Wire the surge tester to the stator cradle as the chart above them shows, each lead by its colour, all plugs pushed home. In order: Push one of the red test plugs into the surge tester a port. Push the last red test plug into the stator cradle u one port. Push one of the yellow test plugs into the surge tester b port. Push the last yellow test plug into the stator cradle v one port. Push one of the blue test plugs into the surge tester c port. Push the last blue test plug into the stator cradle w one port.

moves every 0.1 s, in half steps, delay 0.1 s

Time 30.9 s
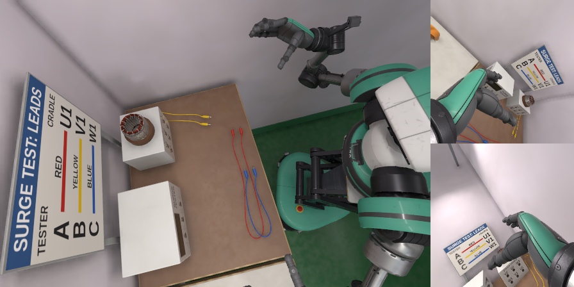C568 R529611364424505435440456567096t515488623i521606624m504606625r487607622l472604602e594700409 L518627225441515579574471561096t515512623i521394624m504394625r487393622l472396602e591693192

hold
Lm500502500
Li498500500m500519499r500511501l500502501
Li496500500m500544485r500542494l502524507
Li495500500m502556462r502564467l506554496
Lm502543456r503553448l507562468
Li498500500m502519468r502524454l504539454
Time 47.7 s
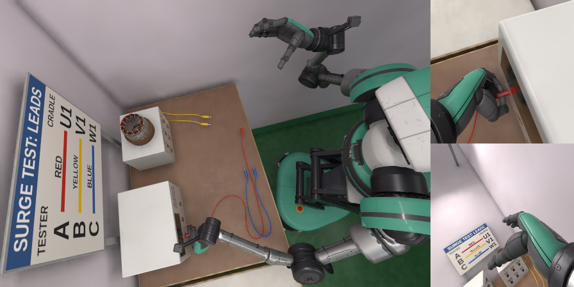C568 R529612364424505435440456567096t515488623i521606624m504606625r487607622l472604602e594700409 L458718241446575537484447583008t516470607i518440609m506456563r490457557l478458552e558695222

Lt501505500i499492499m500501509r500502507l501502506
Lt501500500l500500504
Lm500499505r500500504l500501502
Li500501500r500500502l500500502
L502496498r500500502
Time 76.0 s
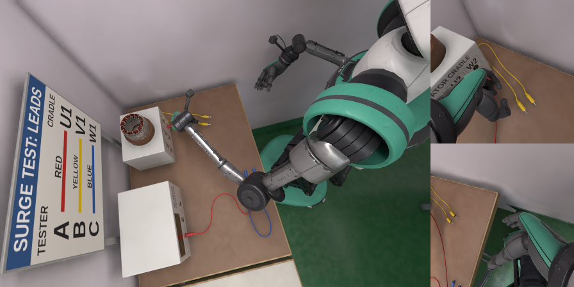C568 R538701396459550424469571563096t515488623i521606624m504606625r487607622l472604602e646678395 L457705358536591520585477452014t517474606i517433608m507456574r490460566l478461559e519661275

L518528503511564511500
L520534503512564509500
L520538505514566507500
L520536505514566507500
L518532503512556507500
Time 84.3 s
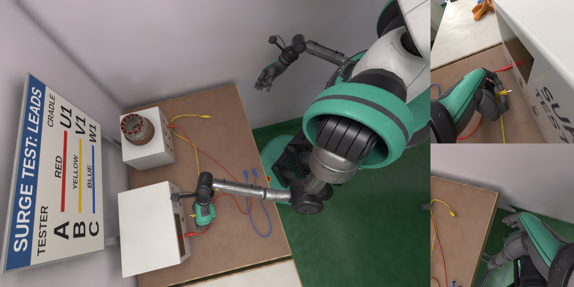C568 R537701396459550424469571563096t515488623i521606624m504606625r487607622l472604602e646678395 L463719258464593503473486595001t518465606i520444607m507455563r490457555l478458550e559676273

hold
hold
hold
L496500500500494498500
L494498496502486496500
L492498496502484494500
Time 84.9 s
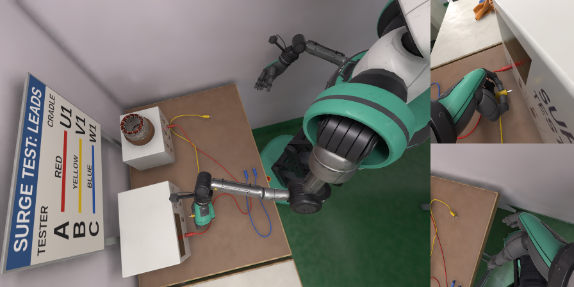C568 R538701396459550424469571563096t515488623i521606624m504606625r487607622l472604602e646678395 L463719258464593502471486595001t518465606i520444607m507455563r490457555l478458550e558676274

L490498497502486494500
L488498497
L486498495
L486500495
L486498497
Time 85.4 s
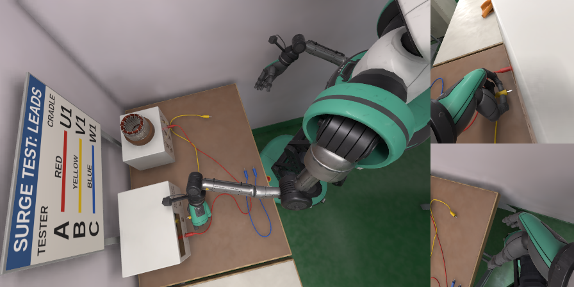C568 R537701396459550424469571563096t515488623i521606624m504606625r487607622l472604602e646678395 L460719256467595500462486591001t518465606i520444607m507455563r490457555l478458550e550676276

L486500497
L490500497
L494498498
L496498500
hold
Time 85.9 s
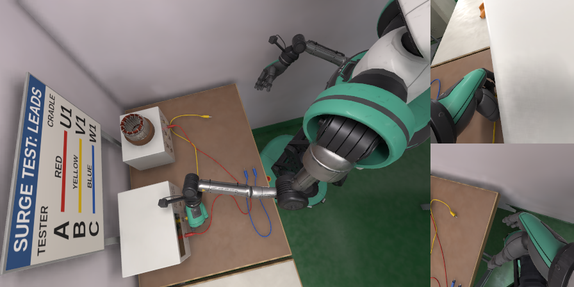C568 R538701396459550424469571563096t515488623i521606624m504606625r487607622l472604602e646678395 L458719256468595501462486591001t518465606i520444607m507455563r490457555l478458550e548676276

hold
L494496498500500496500t502485491i502516489
L490494497502500490500t503481488i503519486
L486494497
L484498495t503479487i504521485
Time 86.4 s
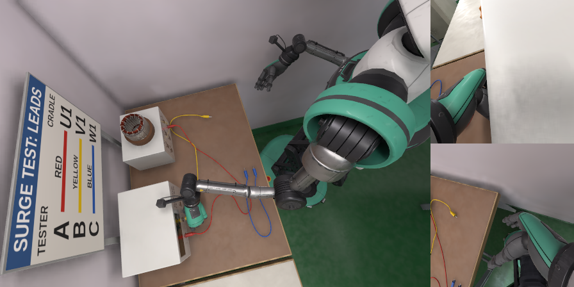C568 R538701396459550424469571563096t515488623i521606624m504606625r487607622l472604602e646678395 L457718256472596501461487591001t518465606i519444607m507455563r490457555l478458550e545675276

L480498495i505521486
L476498493
L476498493
L478498495
hold
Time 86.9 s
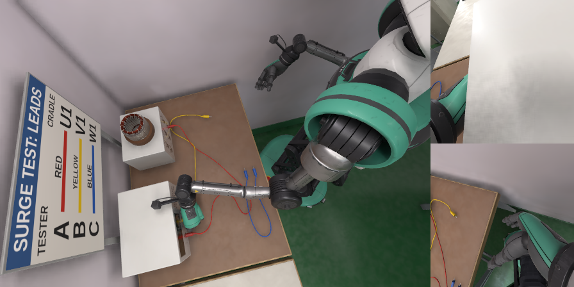C568 R538701396459550424468571563096t515488623i521606624m504606625r487607622l472604602e646678395 L455718255472596501461487591000t515464605i519443608m507455563r490457555l478458550e542674276

hold
L490500498
L498500500e504498492
L502500502
L506500502
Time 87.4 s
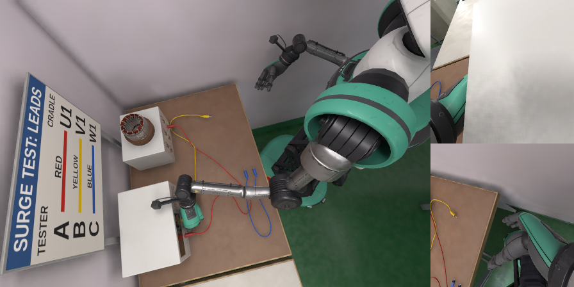C568 R538701396459550424469571563096t515488623i521606624m504606625r487607622l472604602e646678395 L454718255471596501461487591000t515464606i519444608m507455563r490457555l478458550e543674276

hold
L504500502
Lt504479486
hold
L502498502
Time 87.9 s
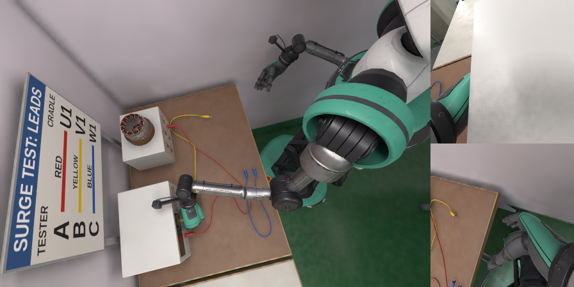C568 R537701396459550424469571563096t515488623i521606624m504606625r487607622l472604602e646678395 L455718255472596501461487591000t516465606i519444608m507455563r490457555l478458550e544674275

L498498500t504478485
L496500500t503483489i504516489
L496500500t501494497i501506497
Lt500501500i500501500
Lt501502500i500499500
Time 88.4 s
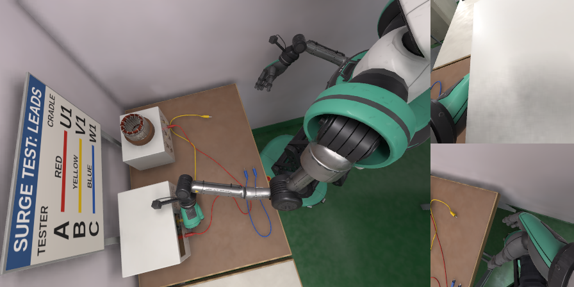C568 R538701396459550424469571563096t515488623i521606624m504606625r487607622l472604602e646678395 L455718255472596501461487591001t516465606i518443608m507455563r490457555l478458550e543674275

Lt501503500i500499499
L498500500t501503500i500498499
Lt500506501i499494499m500500502r500501501l500501501
Lt500508502i499490500m500501505r500501502l501503503
Lm500500506r500501505l500501504
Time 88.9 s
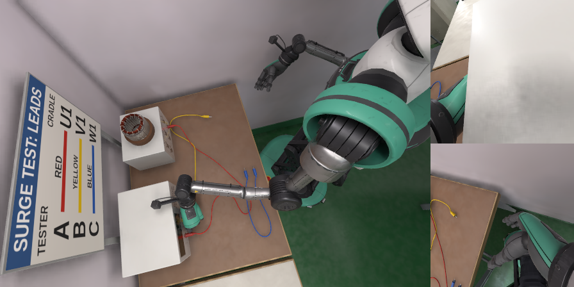C568 R537701396459550424469571563096t515488623i521606624m504606625r487607622l472604602e646678395 L454718255472596501461487591011t516472607i518436607m507456565r490458556l478459551e543674275

Lt501505500i499496500m500500506r500503505l501502504
Lt502503499m499500506r500502506l501501505
Li500501500r500500504l501501504
Lm500501503r500499503l500500503
L500494500r500500502
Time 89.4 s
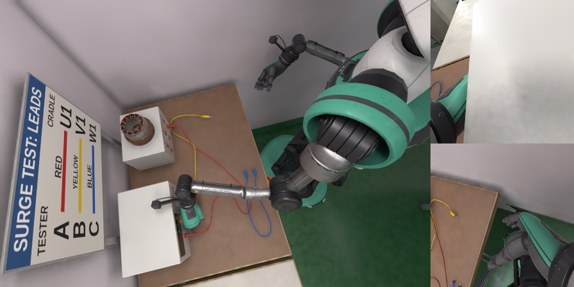C568 R538701396459550424469571563096t515488623i521606624m504606625r487607622l472604602e646678395 L454718255472596501461487591017t516476606i517432608m506456573r490459564l479461558e543674275

L504488500t502500500m500500501r500500502l500500502
L508480502
L516474501r500500501
L530462506500504500500t500499500
L541454516500510500500t499498500
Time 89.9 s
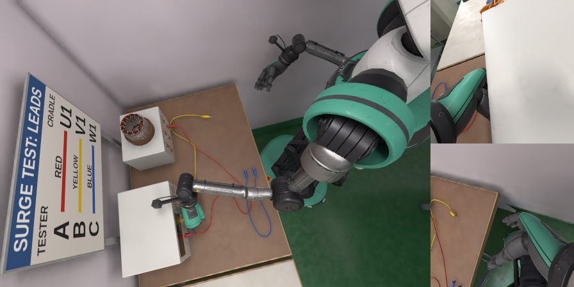C568 R537701396459550424469571563096t515488623i521606624m504606625r487607622l472604602e646678395 L458712256471596502462487592016t518476606i517432608m506456574r490459566l479461560e547675274

L540458536500528500500
L529466553500550502500e555498471
L517478563498562504500e552492463
L507486564498564504500e544488464
L501490564498566504500
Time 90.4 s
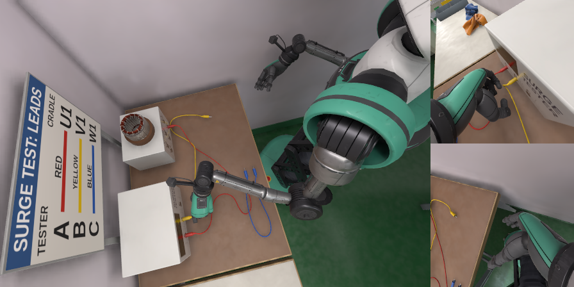C568 R538701396459550424469571563096t515488623i521606624m504606625r487607622l472604602e646678395 L465704270473595513505488599015t517474606i517432608m506456574r490459566l479461560e560674267

L499490562498566504500
L501492564498566504500
L501490564500566504500e518478461
L501490564500566504500e510474457
L501492564500566504500e504474460
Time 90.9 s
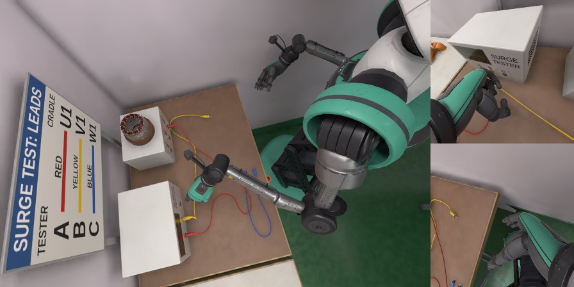C568 R538701396459550424469571563096t515488623i521606624m504606625r487607622l472604602e646678395 L465701287482595526562490578015t517474606i517432608m506456574r490459566l479461560e565668257

L499494564500566506500e496474464
L499496568502566506500e488474465
L500502570502564504500e478472467
L500506570504564504500
L498508572504566504500
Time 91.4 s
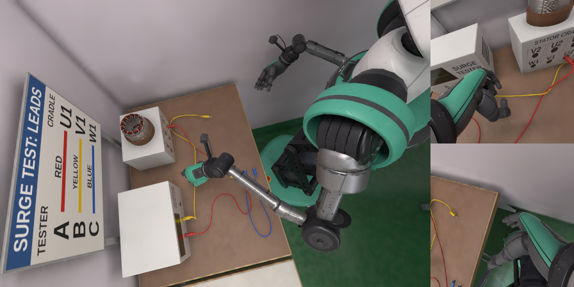C568 R538700396459550424469571564096t515488623i521606624m504606625r487607622l472604602e646678395 L465701306497594533596493528015t517474606i517432608m506456574r490459566l479461560e561661248

L498510572504566502500
L498508572504566502500
L498508574504566504500
L498510574506564504500
L498510574506564502500
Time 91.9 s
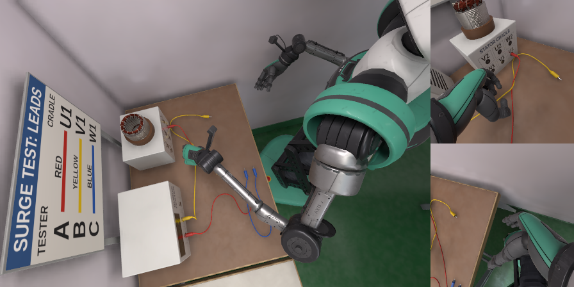C568 R538701396459550424469571564096t515488623i521606624m504606625r487607622l472604602e646678395 L466704326517593532594495466015t517474606i517432608m506456574r490459566l479461560e543653244

L496514576504564502500
L494520580504564502500
L494528582504564502500
L494532586506564500500
L494532590506564500500
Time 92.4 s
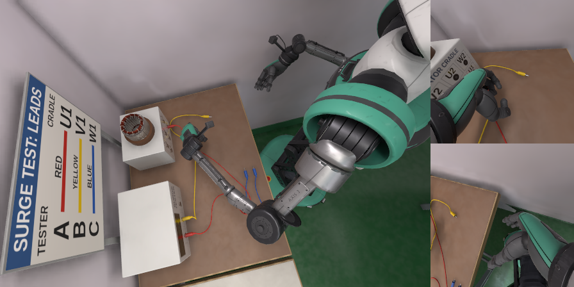C568 R537701396459550424469571564096t515488623i521606624m504606625r487607622l472604602e646678395 L466711348533592520558497418015t517474606i517432608m506456574r490459566l479461560e522655260

L495532592504564500500
L498528580504556502500
L499522566504546502500
L500516548502532502500
L500508532500522502500
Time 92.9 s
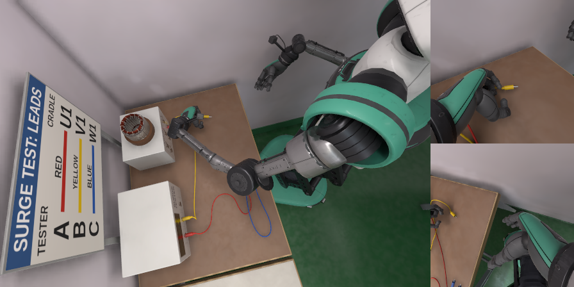C568 R537701396459550424469571564096t515488623i521606624m504606625r487607622l472604602e646678395 L466719368541591505513500401015t517474606i517432608m506456574r490459566l479461560e511658290

L499504514500512502500
hold
L500500500
hold
hold
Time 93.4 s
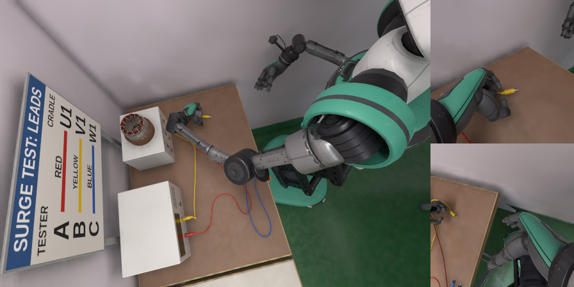C568 R538701396459550424469571563096t515488623i521606624m504606625r487607622l472604602e646678395 L466719369540592503508500400015t517474606i517432608m506456574r490459566l479461560e510657294

L510506507
L521514515
L523520517500502500500
L515522513
L508522508
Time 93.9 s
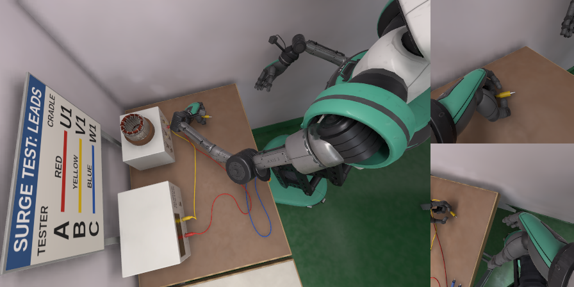C568 R538701396459550424469571563096t515488623i521606624m504606625r487607622l472604602e646678395 L470723372540592503507500400015t517474606i517432608m506456574r490459566l479461560e511659295

L502520502
L500516498
L500510500
hold
hold
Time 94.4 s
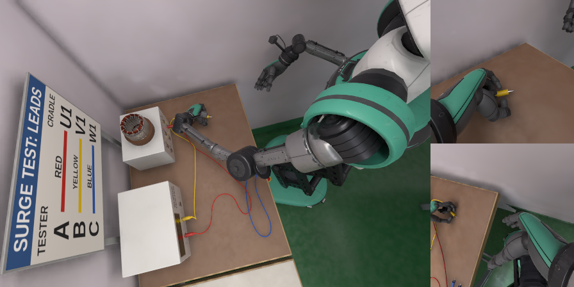C568 R538701396459550424469571563096t515488623i521606624m504606625r487607622l472604602e646678395 L471727373540592503507500400015t517474606i517432608m506456574r490459566l479461560e512660297

Lt500498500i500503500
Lt500496500i500505500
hold
Lt500496500i501505500
Li501505500
Lt500498500i501505500
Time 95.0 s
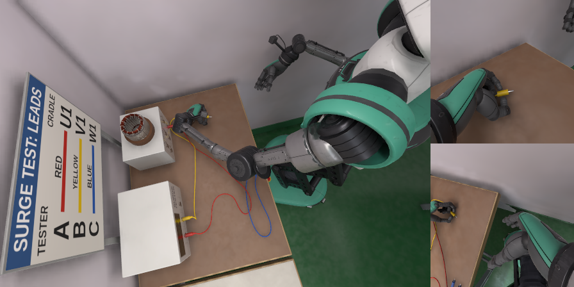C568 R538701396459550424469571563096t515488623i521606624m504606625r487607622l472604602e646678395 L471727373540592503507500400008t518471606i518438608m506456574r490459566l479461560e512660297

Lt500497500i500505500
Lt500497500i500505500
Lt500496500i500505500
Lt500499499i500503498
L500500500t501493496i502508495m500500498r500500498l500499498
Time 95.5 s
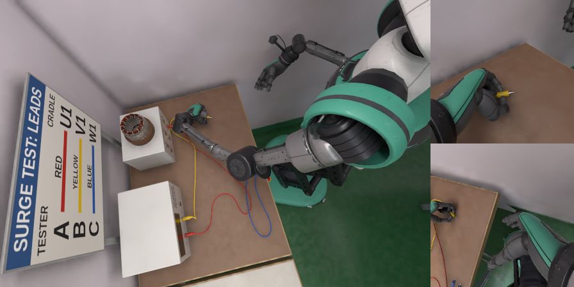C568 R538701396459550424469571563096t515488623i521606624m504606625r487607622l472604602e646678395 L471727373540592503507500400003t518468607i518443609m506456574r490459566l479461560e512660297

Lt502487493i503512491m500500497r500500497l501500497
Lt501490495i502509494m500500497
Lt500495498i501505498m500500497r500500497l501499497
Lm500500497r500500497l501500497
Lm500500497
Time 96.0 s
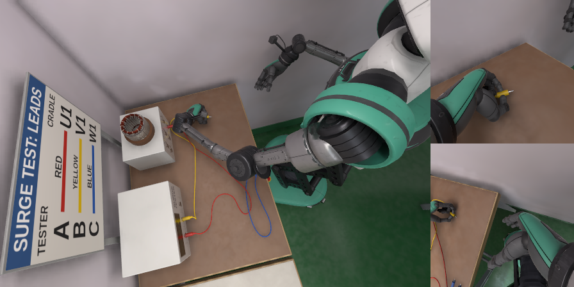C568 R537701396459550424469571563096t515488623i521606624m504606625r487607622l472604602e646678395 L471727373540592503507500400001t518466606i519444607m506456570r491459562l479460556e512660297

Lt500495497m500500497r499500497l500500498
L500496500
L500490500m500500497r500499497l500500498
L500482498498496498500
L500474496498486498500m500500497r500499498l500499498
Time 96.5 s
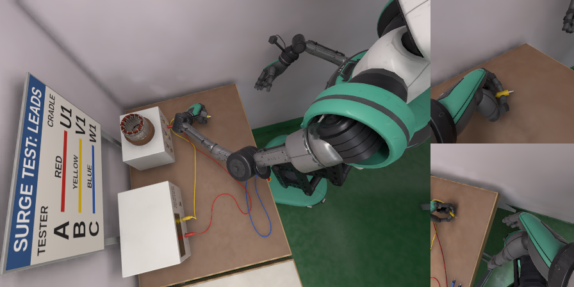C568 R537701396459550424469571563096t515488623i521606624m504606625r487607622l472604602e646678395 L471725373540592503508500400001t518466606i519444608m506456566r490459558l479460553e512659296

L496464490494470498500
L493452486490450495500
L491450484490438491500t500495496m500499499r500499499l500499499
L491464482489434489500t500493496i501508496
L489476483491434486500t500491495i501509495
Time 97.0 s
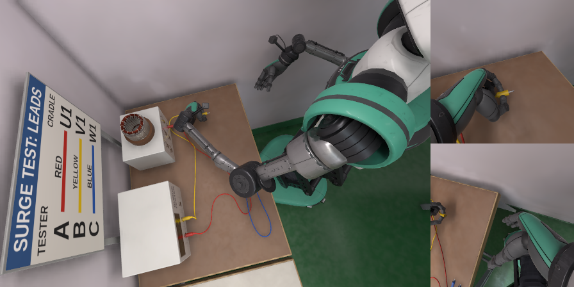C568 R538701396459550424469571563096t515488623i521606624m504606625r487607622l472604602e646678395 L469715370541590512546491412001t518466606i519444608m506456563r490458557l478459551e515660280

L489484483491434484500t501490494i502510494r499499499
L489488483493434482500t501489493i503512493
L489490483493434482500t501487492i503513492
L489490483493434484500
L489490483491434484500t501485492i503515492
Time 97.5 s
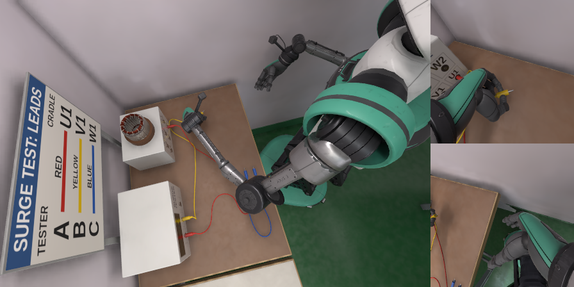C568 R537701396459550424469571563096t515488623i521606624m504606625r487607622l472604602e646678395 L465711366540586531586476456001t518466606i519444607m506455563r490457556l478459551e520660272

L491488482491434484500
L491488484493434484500
L491490484493434484500
L489494483495434482500
L489498481499434484500
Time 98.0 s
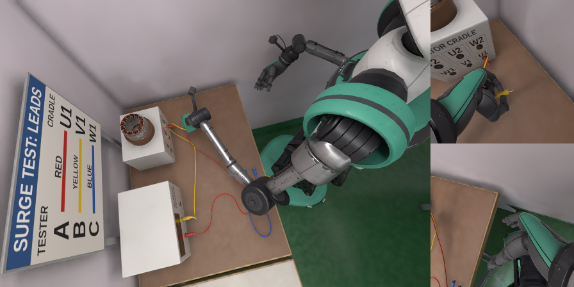C568 R538701396459550424469571563096t515488623i521606624m504606625r487607622l472604602e646678395 L462707361527584547591462515001t518466606i519444608m506455563r490457556l478459551e524664274

L489504479505434486500
L489508477509434486500
L489510477511434487500t501486492i502513493
L489512477511436489500t501485491i503514492
L489512479513436489500
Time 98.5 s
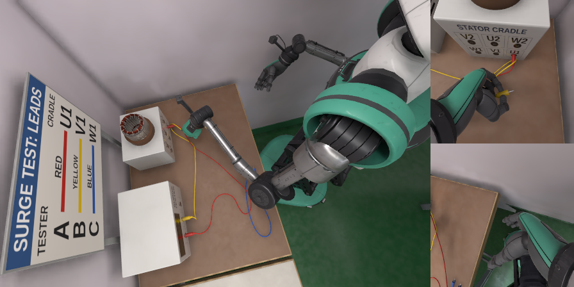C568 R538701396459550424469571563096t515488623i521606624m504606625r487607622l472604602e646678395 L458709356502578563561449561001t518466606i520444608m506455563r490457556l478459551e531670279

L489514479513434489500t501486492i502513493
L489514479511434489500t501488493i502511494e519518529
L485512481513434489500t501487492i503512493e514514533
L477514481514434491500t501488493e512512539
L471518481512440493500t501490494i501510494
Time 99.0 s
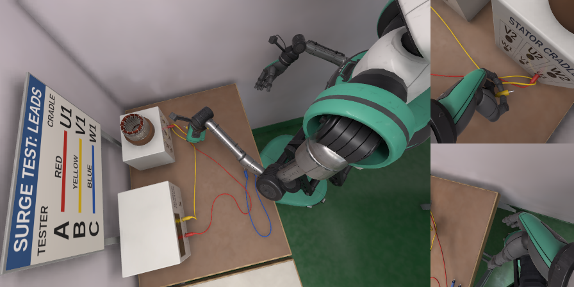C568 R538701396459550424469571563096t515488623i521606624m504606625r487607622l472604602e646678395 L453712350469571563512437577001t518466606i519444608m506455563r490457556l478459551e537675288

L463520484512450495500t501488493i502511494
L461518490510462498500t501489494i502510495
L466514494506472500500t500491495i497508496m500499499
L478510495502482502500t502490494i496509495
L492504496t502491494i499509495
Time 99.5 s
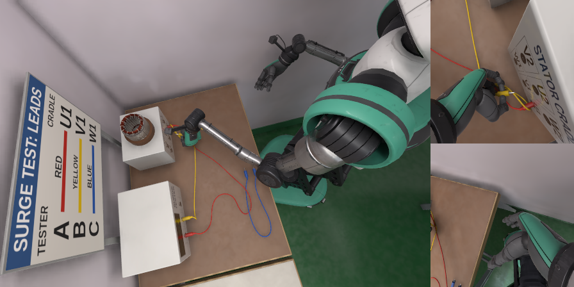C568 R537701396459550424469571563096t515488623i521606624m504606625r487607622l472604602e646678395 L443717346448567553481431570001t517466607i520444608m506455562r490457556l478459551e535675296

Lt502493496i501507497
hold
Li501507496
hold
hold
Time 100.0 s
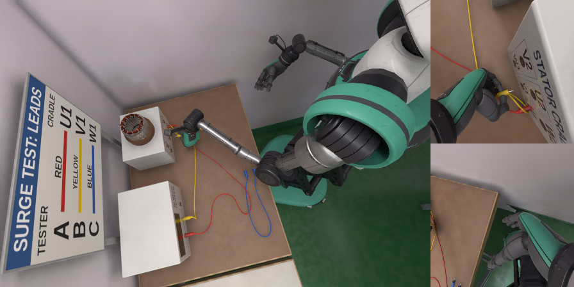C568 R538701396459550424469571563096t515488623i521606624m504606625r487607622l472604602e646678395 L443717346447567552481431569002t518466606i519444609m506454562r490457556l478459551e535675296

L490506500502496494500
L482510499501492490500
L480506497502494494500
L482502497
L484500495
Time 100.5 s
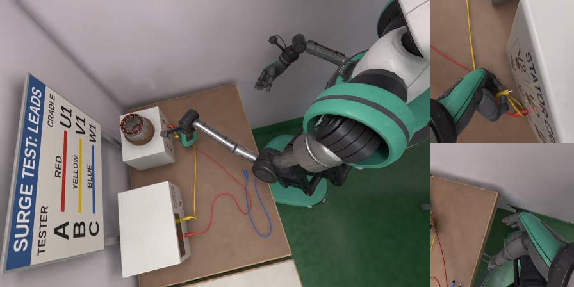C568 R537701396459550424469571563096t515488623i521606624m504606625r487607622l472604602e646678395 L440719346448569551475431568002t518466606i519444608m506454562r490457556l478459551e532673299

L486498495
L488498497
L490500499
L492500498
hold
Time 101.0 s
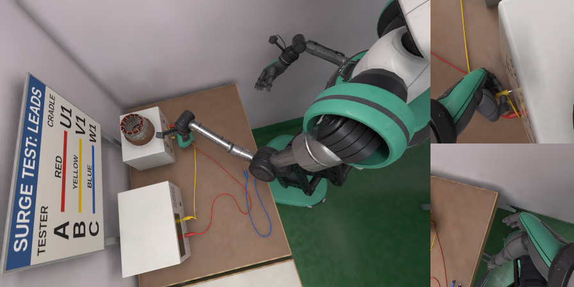C568 R538701396459550424469571563096t515488623i521606624m504606625r487607622l472604602e646678395 L436719345448569551475431568002t518466606i519444608m506454562r490457556l478459551e529672299

Lt501492495i502509495m500501501
Lt501490495i502511494
L498500498500500498500t502487493i503514492
L494496496501508490500t503481488i504519487
L490494495503516484500t503478486i505521485
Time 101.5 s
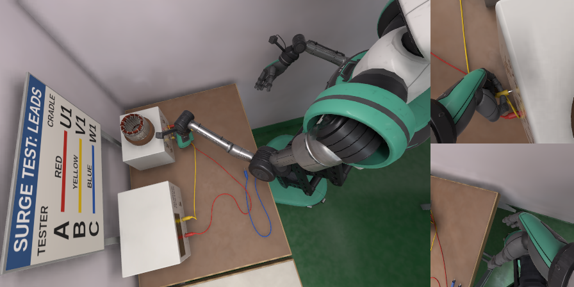C568 R538701396459550424469571563096t515488623i521606624m504606625r487607622l472604602e646678395 L436719345449569551475431568001t518466606i519444608m506455563r490457556l478459551e528672300

L486496493503512488500
L484498493t503477485i505521485
L482498493
L478498493
L474498493
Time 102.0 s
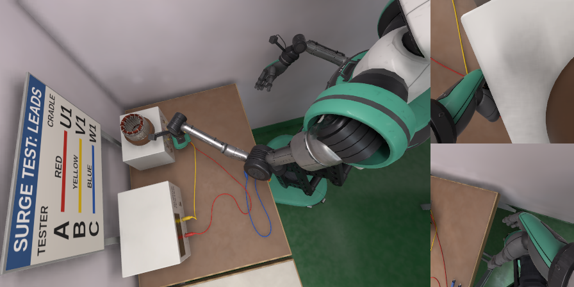C568 R538701396459550424468571563096t515488623i521606624m504606625r487607622l472604602e646678395 L434718344458572556475432568000t517465606i519444608m506455563r490457556l478459551e524669300

L476500495
hold
hold
L488498497
L496498498
